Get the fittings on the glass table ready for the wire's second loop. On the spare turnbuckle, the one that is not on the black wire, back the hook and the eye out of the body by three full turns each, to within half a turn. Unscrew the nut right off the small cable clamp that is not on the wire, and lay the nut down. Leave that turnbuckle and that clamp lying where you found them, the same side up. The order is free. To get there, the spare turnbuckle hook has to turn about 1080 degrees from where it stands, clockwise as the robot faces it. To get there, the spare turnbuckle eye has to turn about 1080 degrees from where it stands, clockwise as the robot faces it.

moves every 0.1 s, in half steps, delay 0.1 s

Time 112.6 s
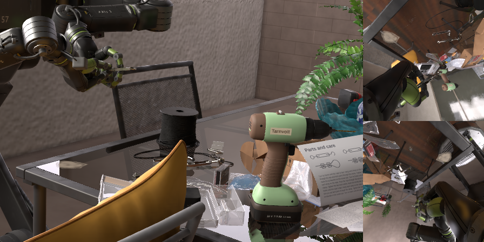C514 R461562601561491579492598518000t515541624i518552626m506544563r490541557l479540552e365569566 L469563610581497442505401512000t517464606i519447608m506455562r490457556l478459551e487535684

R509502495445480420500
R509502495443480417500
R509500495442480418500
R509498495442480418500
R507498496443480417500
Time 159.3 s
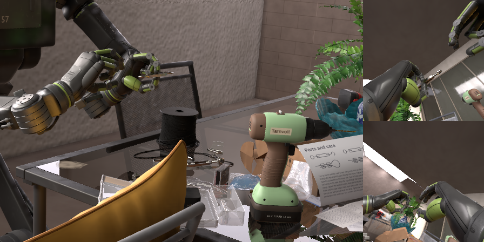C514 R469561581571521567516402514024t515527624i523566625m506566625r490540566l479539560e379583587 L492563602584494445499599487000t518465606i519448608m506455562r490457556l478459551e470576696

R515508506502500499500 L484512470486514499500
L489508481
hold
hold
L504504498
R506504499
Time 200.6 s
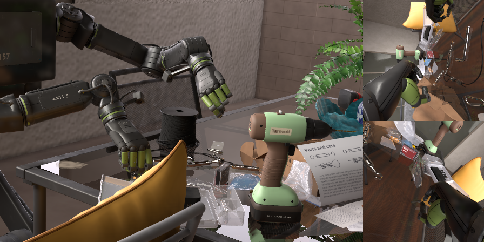C514 R481623591504600496570495429004t518533606i518561608m507544574r490540566l479539560e393590578 L534594636559580486516506599013t517473606i517433607m507457574r490460566l479460559e488576732

hold
R500504496t500505500i500495500
R498504492
Ri501495500
Ri501495500
Ri501495500
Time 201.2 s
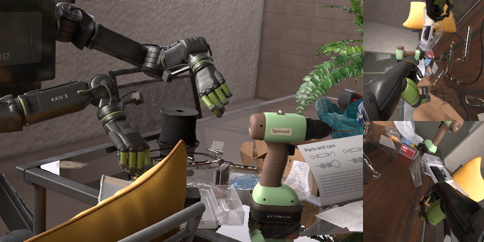C514 R480623590504600496570495429000t518538606i519556608m507544574r490540566l479539560e393590578 L534594636559580486516506599013t517473606i517433607m507457574r490460566l479460559e488576732

Rt500497499i500499499
Rt500501498i500498498m500500499r500500499l500501499
R501506497m500500497r500500497l500500497
R501506497t500504499i500496498
R501508497500496500500t501504499i501495498m500500497r500500497l501500497
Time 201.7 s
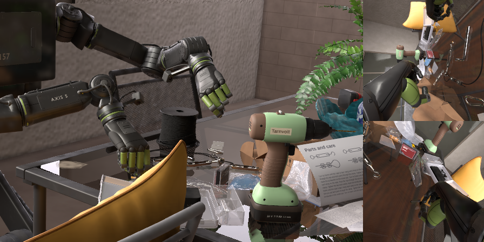C514 R480623590504600496571495429000t517536605i519554607m507544571r490540564l479539558e393590578 L534594636559580486516506599013t517473606i517433607m507457574r490460566l479460559e488576732

R501508497500480500500t501505498m500500497r500500497l501501497
R504508498501458502500t501506498i501494497m500500497r500500497e468490467
R504508498501430502500m500500497r500500497l500500498e456480453
R503508496500410500500m500500497r500500497l500500498
R503508496500404500500
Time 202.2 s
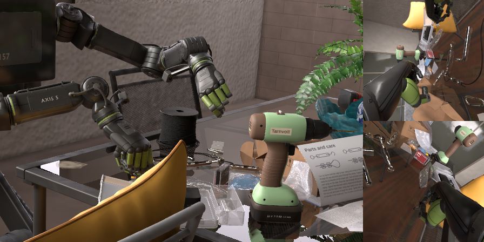C514 R481623590504600498595495470000t518536606i519554608m507544567r490540560l479540554e386587570 L534594636559580486516506599013t517473606i517433607m507457574r490460566l479460559e488576732

R504508498501408502500m500500497r500501498l500501498
R505508497500412500500e489462472
R504508495502416499500
R504508495502420499500m500501498r499501499l500501499
R505508497500418500500
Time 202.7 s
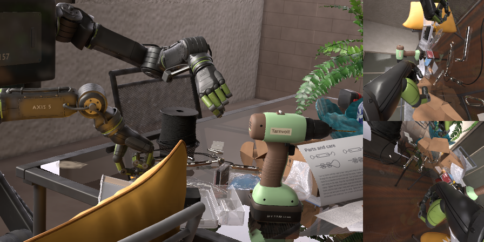C514 R481623591504600502587496549000t518536606i519554608m507544564r490541558l479541552e387579566 L534594636559580486516506599013t517473606i517433607m507457574r490460566l479460559e488576732

R507508496500414500500
R507508496500414500500r500501499
R510508497500418500500
R511508494500432500500e569456547
R511508494500462500500
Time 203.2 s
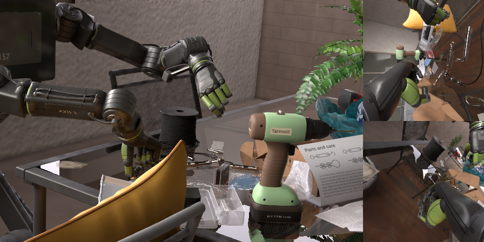C514 R482623591502600505532495595000t518536606i519554608m507545562r490542556l478541551e408571580 L534594636559580486516506599013t517473606i517433607m507457574r490460566l479460559e488576732

hold
hold
hold
R508506493t500504498i501496498 L503502496
Rt500501500i500499500
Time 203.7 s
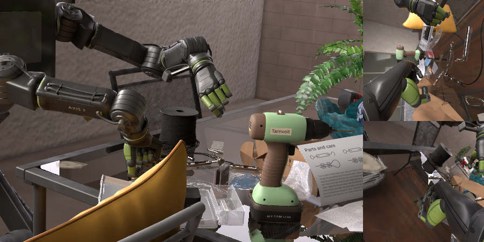C514 R482623591502600504527495596000t518536606i519554608m507545562r490542556l478541551e410569582 L534594636559580486516506599013t517473606i517433607m507457574r490460566l479460559e488576732

R510504493t500498500i500502500
R508502493500504500500t500496500i499504500
R506498494500526500500t500495501i499505500
R503494494503554501500t500498500i499505500m500499505r500499502l500499501
R499494494503574501500m500498507r500498506l500498505
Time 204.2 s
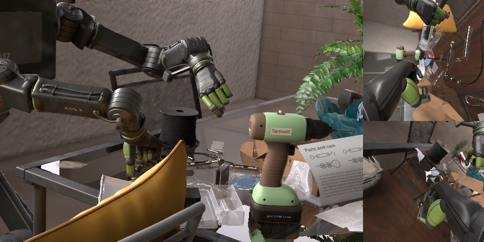C514 R482622591502600504546496589005t518532606i518559608m507545563r490542557l478541551e402573575 L534594636558580486516506599013t517473606i517433607m507457574r490460566l479460559e488576732

R499496494502586499500t500501500i500502500m499499508r500500505l500499504
R501498497502588499500m499500506r500499503l500499503
R501502502502584499500m499500505r500500502l500500502e433514466
R501502502502584499500m500500502r500500502e451542493
R500502500502588499500m500500502r500501503l501500502e467560515
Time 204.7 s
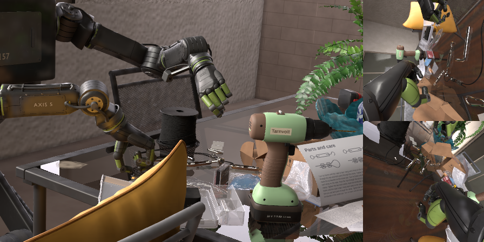C514 R481621591504600501596496529004t518533606i518561608m506543573r490541563l478540557e385580566 L534594636559580486516506599013t517473606i517433607m507457574r490460566l479460559e488576732

R502502495502592499500r500500502
R502504495500596500500r500500502l501500502
R501506497500598500500
R502508499500592500500r500499501
R502510499498578501500
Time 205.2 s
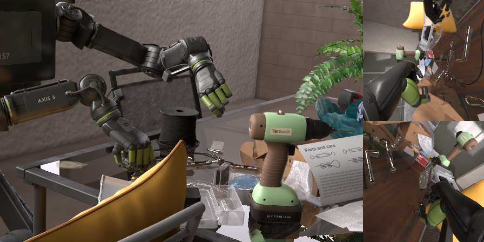C514 R480621590505600498584495446004t518533606i518561608m506543574r490541565l479540559e389591575 L534594636558580486516506599013t517473606i517433607m507457574r490460566l479460559e488576732

R501512497499548503500l500499501
R501514497
hold
hold
hold
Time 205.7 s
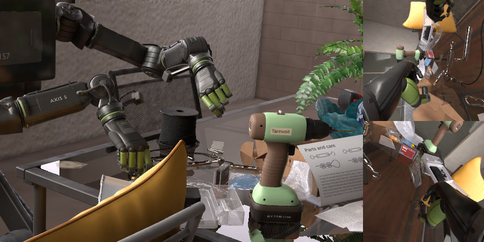C514 R480623590504600496571495429004t518533606i518561608m506543574r490540566l479539560e393592580 L534594636559580486516506599013t517473606i517433607m507457574r490460566l479460559e488576732

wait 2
Rt500504500i500495500
R503504496t500505500
Rt500504500i501495500
R501504497i501495500
R501504497i501495500
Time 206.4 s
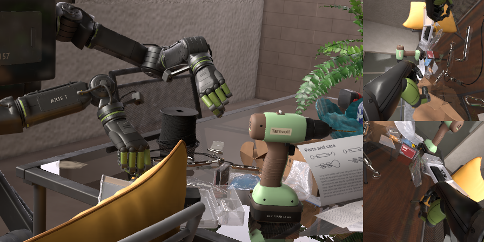C514 R480623590503600496571495429000t518537606i519556608m506543574r490540566l479539560e393592580 L534594636559580486516506599013t517473606i517433607m507457574r490460566l479460559e488576732

Rt500497499i500499499
Rt500501498i500498498m500500499r500500499l500501499
Rm500500497r500500497l501500497
R503506496t500504498i500496498
R503508496500498500500t501504498i501495498m500500497r500500497l501500497
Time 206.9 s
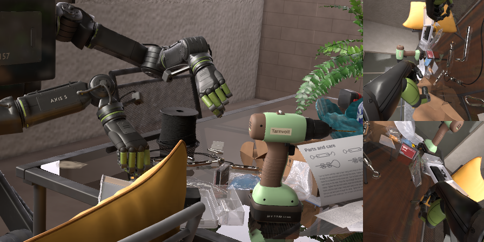C514 R480623590503600496571495429000t518536606i519554607m506543572r490540564l479539558e393592580 L534594636559580486516506599013t517473606i517433607m507457574r490460566l479460559e488576732

R503508496500480500500t501505498m500500497r500500497l500500497
R502508499500456500500t501506498i501494497m500500497
R503508496501430502500m500500497r500500497l500501498e454484452
R503508496501410502500m500500497r500500497l501501498e452472444
R503508496500406500500
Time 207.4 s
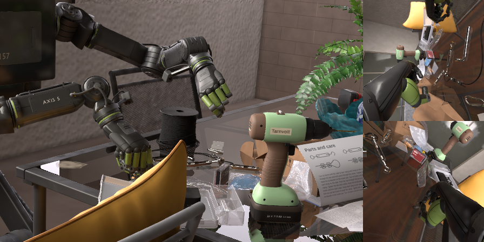C514 R481623590504600498592496462000t518536606i519554608m506544568r490540560l479540554e386588571 L534594636559580486516506599013t517473606i517433607m507457574r490460566l479460559e488576731

R504508498500408500500m500500497r500501498l500501498
R504508498501410502500
R505508497503414501500e505466484
R505506497502418499500m500501498r499501499l500501499
R505506497502416499500
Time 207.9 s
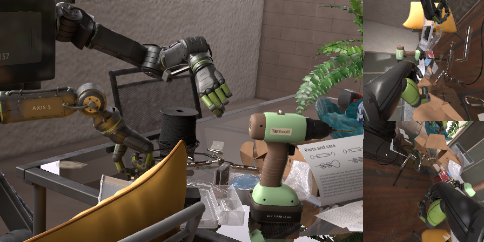C514 R481623590503600502590496543000t518536606i519554608m506544564r491541557l479541552e388580567 L534594636559580486516506599013t517473606i517433607m507457574r490460566l479460559e488576732

R505508497500412500500
R508508498500412500500r500501499
R511508496500418500500
R511508496500434500500
R509508495500466500500
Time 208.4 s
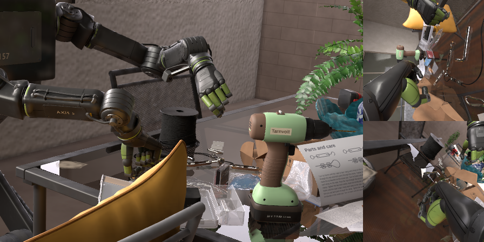C514 R482623591502600504535495594000t518536606i519554608m506545563r490542556l478542551e409571581 L534594636559580486516506599013t517473606i517433607m507457574r490460566l479460559e488576732

hold
hold
hold
R510506493t500503498i501497498r500501500
R510504493t500501500i500499500r500500499
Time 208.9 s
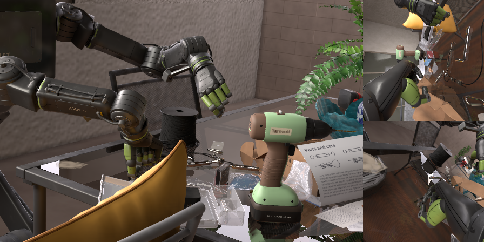C514 R482623591502600505526495596000t518536606i519554608m506545563r490542556l478542551e410570583 L534594636559580486516506599013t517473606i517433607m507457574r490460566l479460559e488576732

Rt500498500i500502500r500499500
R508502493500504500500t500496501i499504500r500499500
R506498494500526500500t500495501i499505500e442520443
R503494494500554500500t500499500i499505500m500499505r500498502l500500503
R497496495503574501500m500498507r500499506l500499503
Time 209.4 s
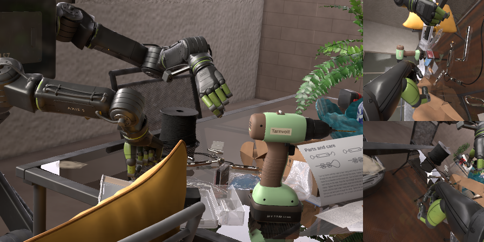C514 R482622591502600503540496592004t518532607i518558608m506545563r490541556l478542551e402573575 L534594636558580486516506599013t517473606i517433607m507457574r490460566l479460559e488576732

R500496496504586498500t500501500i500502500m500499509r500499505l501498506
R500500496504588498500
R500502500504586498500m500501504r500501504l500500503e432526471
R500502500502586499500l500500502e450552500
R502502499502590499500r500501503e470564521
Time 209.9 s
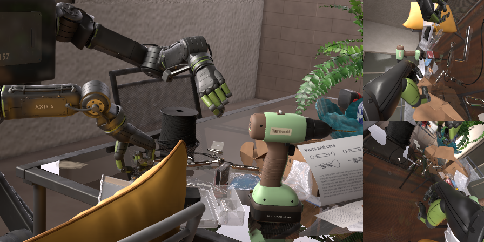C514 R481621590504600501593495537004t518533607i518561608m506543573r490540563l479540558e385582567 L534594636559580486516506599013t517473606i517433607m507457574r490460566l479460559e488576732

R500504496500596500500m500500501r500500502
R500504496500598500500l500499501
R501504497500598500500
R501506497500590500500
R501510497501576502500
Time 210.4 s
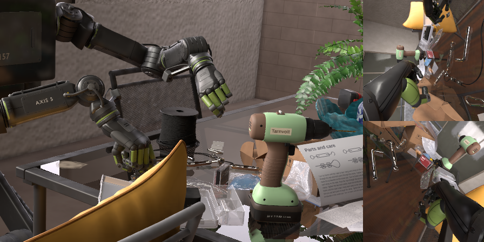C514 R480621590505600498587495451004t518533607i518561608m506543574r490540566l478539559e389593577 L534594636559580486516506599013t517473606i517433607m507457574r490460566l479460559e488576732

R501514497499544503500
R502514499499516503500
hold
hold
hold
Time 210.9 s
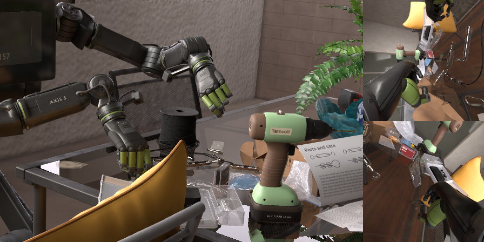C514 R480623590504600496571495429004t518533607i518561608m506543574r490540566l478539559e392594581 L534594636559580486516506599013t517473606i517433607m507457574r490460566l479460559e488576731

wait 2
R503506496t500505500i500495500
R504504495
R503504496i501495500
Ri501495500
Ri501495500
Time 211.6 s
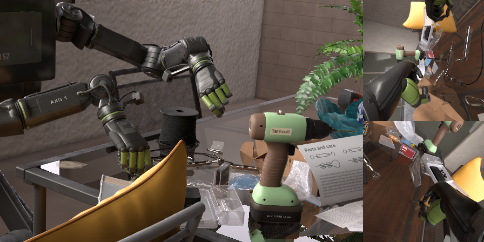C514 R480623590503600496571495429000t518538607i519556608m506543574r490540566l478539559e392594581 L534594636558580486516506599013t517473606i517433607m507457574r490460566l479460559e488576732

Rt500498499i500499499
Rt500501497i500498497m500500498r500500498l501501499
R503506496m500500497r500500497l501500497
R503506496t500504498i500497499m500500497
R504506498500496500500t501505499i501496499m500500497r500500497l500500497
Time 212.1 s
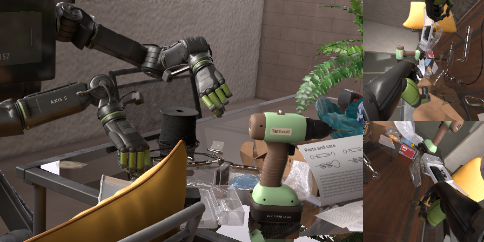C514 R480623590503600496571495429000t517536605i519554607m506544572r490540564l479539558e392594581 L534594636558580486516506599013t517473606i517433607m507457574r490460566l479460559e488576732

R504506498500480500500i501495499m500500497r500500497
R503506496500458500500t501506498i501495498m500500497l500500498
R503508496501430502500i501494497m500500497r500500497l500501498
R504508498501410502500m500500497l501501498e452474444
R504508498500404500500
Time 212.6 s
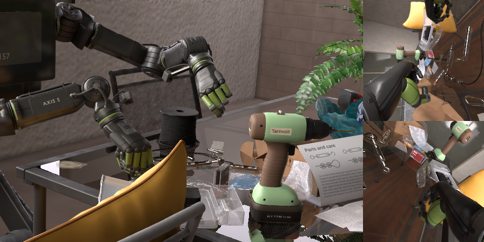C514 R481623590504600498592496462000t518537606i519554608m507544567r491540560l479540554e386591573 L534594636559580486516506599013t517473606i517433607m507457574r490460566l479460559e488576731

R504508498500404500500m500500497r499501498l500501498
R504508498501408502500
R504508498503412501500
R505508497502412499500m500501498r500501499l500501499
R505506497502410499500
